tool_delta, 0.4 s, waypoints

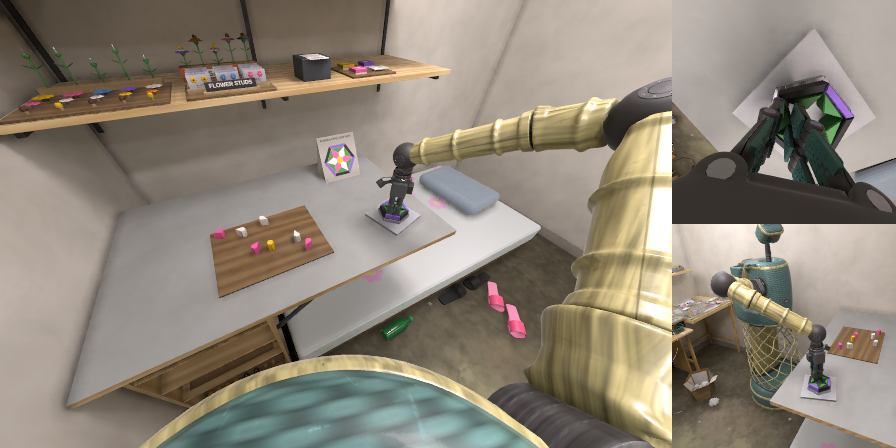R 233 587 688, 0 100 0, 29 0 96, 12. Base. Head -10 44. Camera 654, 0 70 72, 100 0 0

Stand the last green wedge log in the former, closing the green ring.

R499501502499500500497 B500500501 E501500
